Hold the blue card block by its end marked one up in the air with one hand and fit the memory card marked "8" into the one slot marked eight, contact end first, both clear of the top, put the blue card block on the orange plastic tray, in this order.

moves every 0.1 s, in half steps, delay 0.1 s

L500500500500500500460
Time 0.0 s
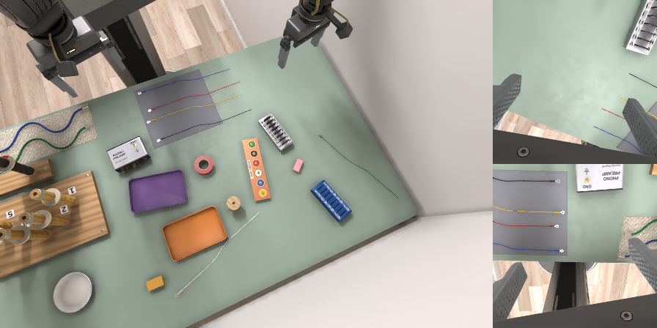C575 R422631334500600500421500439110e371554298 L543647368500600500421500439110e537563428

R500500500500514500500e496490507 L496506491500500500460
R500500500500536500500e488474517 L490516478500502500460
R500500500500566500500e483464525 L484530461500502500460
R498500500500592500500 L478540446500502500462
R500500500500606500500e496490507 L475550432500504500500
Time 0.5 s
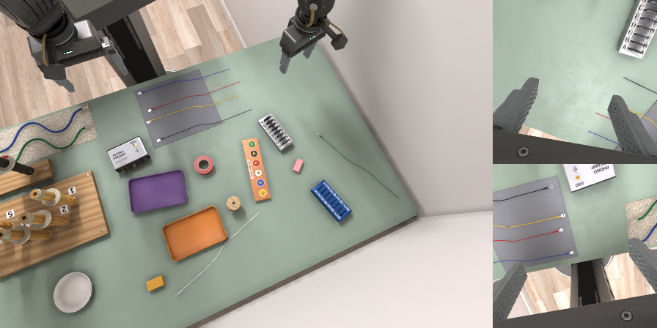C575 R422631334500600500405500469110e369549301 L540651362500600500420500439069e537565423

R500500498500610500500 L473556424
R500500498500612500500 L471556425500504500500
R500500500500612500500e498500499 L472552429
R500498502500612498500 L474546436498504499500e480546437
R500498502500614498500 L478542444498504499500e483548447
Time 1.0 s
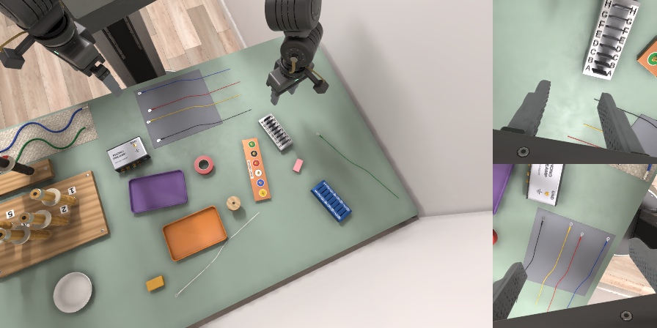C575 R422631334500600500423500563110e369548302 L533665343500600501419500442052e531574404

R500500500500614500500 L483536455e481536455
R498502500500614500500 L487530462500502500500
R498500500500612500500 L491518473
R498500500500612500500e498498500 L495506489
R500498502500614500500
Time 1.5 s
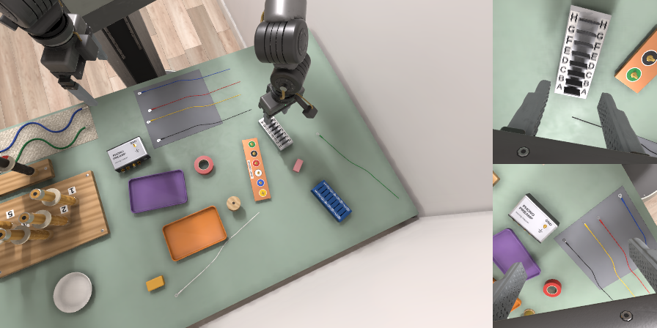C575 R422631334500600500514500599110e369548302 L529673333500600501417500444052e526583392

R500498502500612500500
R500500502500614500500e498500500
R500500498500612500500
R500500498500612500500
R500500500500614500500e498498500
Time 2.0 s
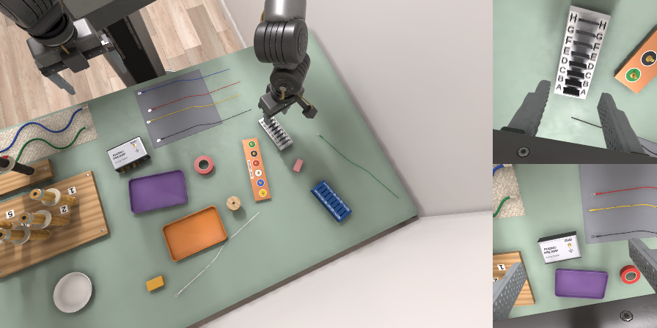C575 R422630334500600500592500540110e369548302 L530673333500600500417500444052e526583392

R500500502500612500500
R500500502500614500500
R500500500500614500500e500498500
R500500498500614500500
R500500500500612500500
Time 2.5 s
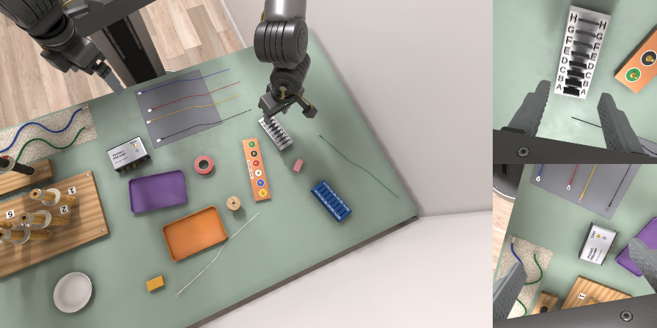C575 R422631334500600500582500442110e369548302 L530672333500600500417500444052e526583392

R500500502500612500500e498500500
R500500500500598500500
R498498500500576500500
R498498500500546500500
R500500500500520500500
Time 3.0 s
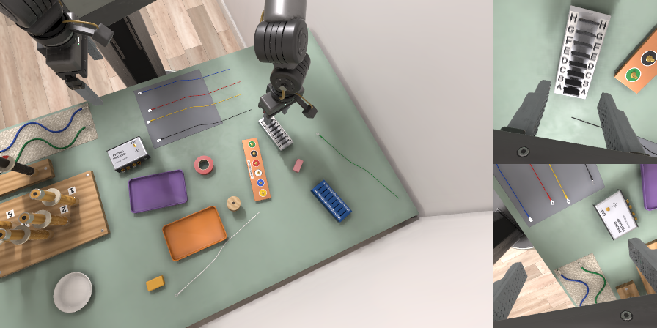C575 R422630334500600500516500401110e369548302 L530672333500600500417500444052e526583392

hold
hold
L500502500500500500484
L500514500
L500530498
L500542498
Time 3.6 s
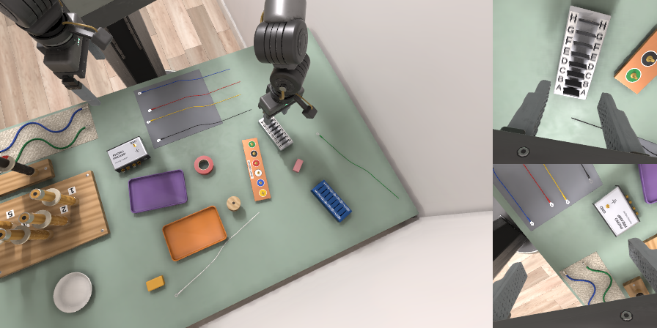C575 R422630334500600500507500400110e369548302 L530673333500600500417500444047e526584392

L501548498
L502546500498500500500e509542496
L500538500e510538500
L500530502
L500522500
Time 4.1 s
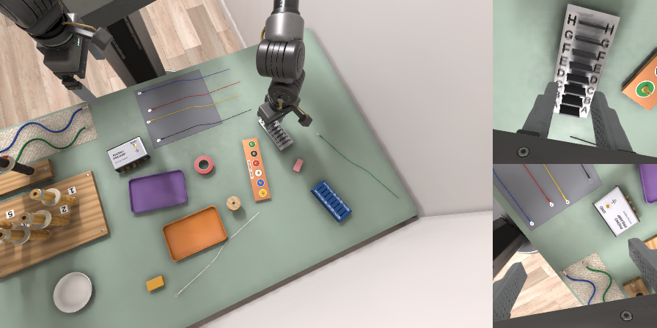C575 R422630334500600500507500400110e369548302 L530685333500600500417500444036e528593391

L500512500
hold
hold
L498500500500500500464
hold
hold
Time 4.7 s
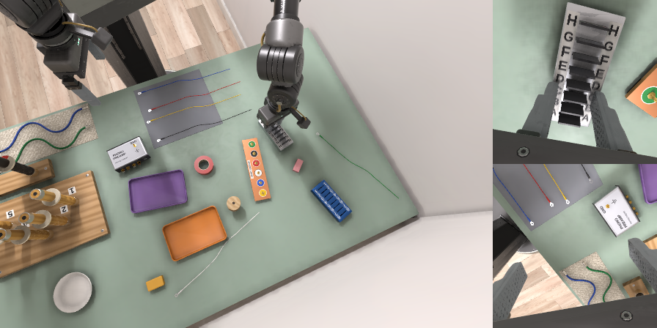C575 R422631334500600500507500400110e369548302 L530688333500600500417500444036e528595390

hold
hold
hold
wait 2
L500484500
L500464500
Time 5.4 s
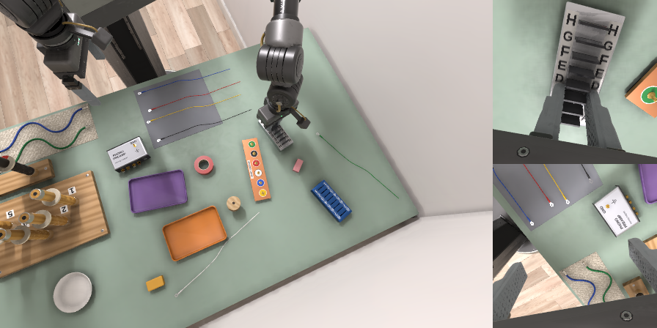C575 R422631334500600500507500400110e369548302 L530688333500600500417500444023e528595390

L498442500
L492428502500502500500
L468420504500504500500
L444422506502508500500e485440508
L425436506502510500500e482448502
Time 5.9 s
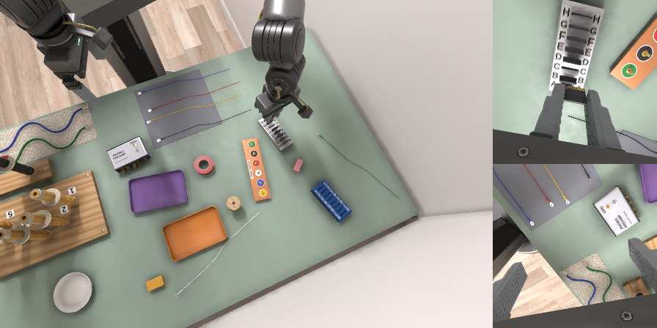C575 R422631334500600500507500400110e369548302 L525671333500600499416500445023e528586393

R498500500 L417452506502512501500e481462498
L421466507500512502500e483472496
L434474506500510500500e480468495
L446480505500508500500e478466495
L458484504500506502500e480474495
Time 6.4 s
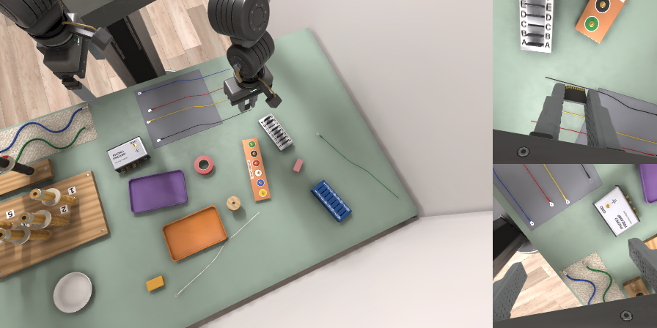C575 R422630334500600500507500400110e369548302 L506660335501600500411500454023e523575393

L474492502
L492496500
hold
hold
B501500501
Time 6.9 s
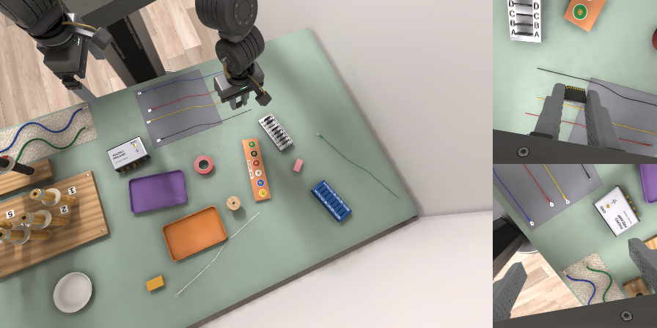C575 R422631334500600500507500400110e369548302 L502659335499600500410499456023e520571392

B507500509
B518500525
L504502499 B531501543
R512502497 L510506498 B541502556
L510506500 B547503564
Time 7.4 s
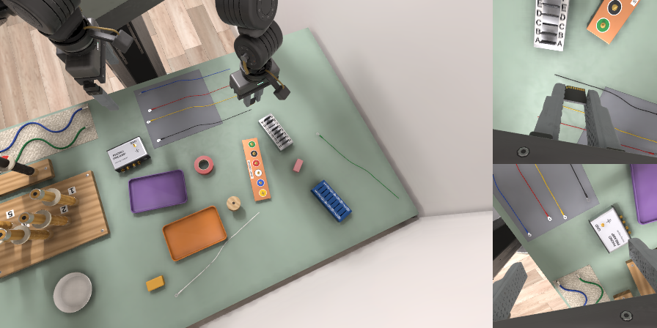C575 R435630330501600500516500401110e382548295 L515658338500600500415500448023e527571395

B549503566
B546503563
B540502553
B530501540
B518501523
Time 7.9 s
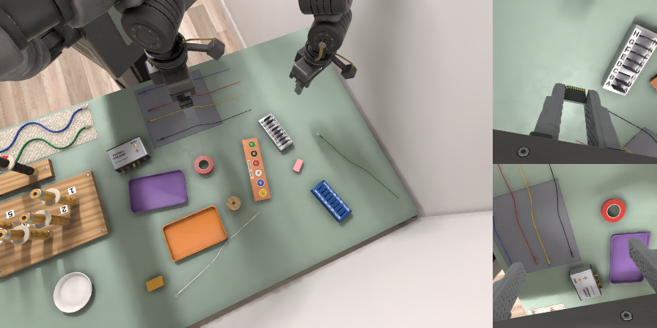C575 R474631324500600500537500407110e429548278 L550659350499600500428499430023e548571409

L494496499
R490498500
L494496499501500498500
hold
hold
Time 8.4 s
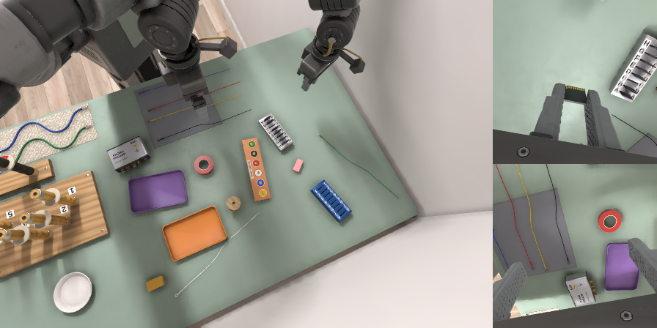C575 R477630324501600500540500408110e438548276 L552658352500600500430500428023e551571411

hold
hold
hold
hold
hold
